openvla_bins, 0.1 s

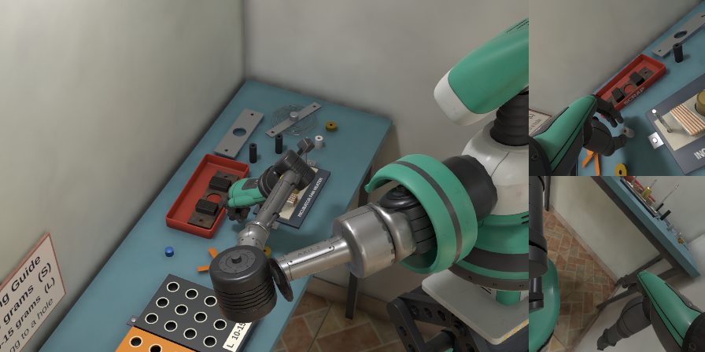R 465 98 1944, 0 71 70, -99 -12 12, 96, tips 15 -12 123, 21 106 124, 4 106 125, -12 107 122, -28 104 102. L -31 88 1728, -1 72 70, 91 30 -30, 19, tips 15 -30 125, 24 -64 126, 6 -64 125, -10 -41 66, -21 -39 59. Base. Camera 2123, 0 -71 -70

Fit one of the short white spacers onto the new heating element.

128 128 128 128 128 128 255 128 128 128 128 128 128 128 128 128 128 128 128 128 128 128 128 130 130 128 128 128 51 128 128 128 128 128 128 128 128 128 128 128 128 128 128 128 128 128 128
